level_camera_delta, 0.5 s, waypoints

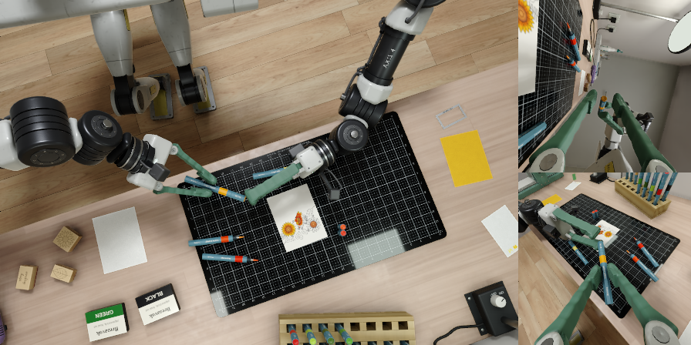R -116 771 81, 68 69 -26, -35 0 -94, 12. L -15 786 60, -85 -1 -52, 1 -100 0, 32. Camera 899, 0 99 14, 100 0 0

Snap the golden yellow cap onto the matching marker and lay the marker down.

R492544487500528500488 L548482505
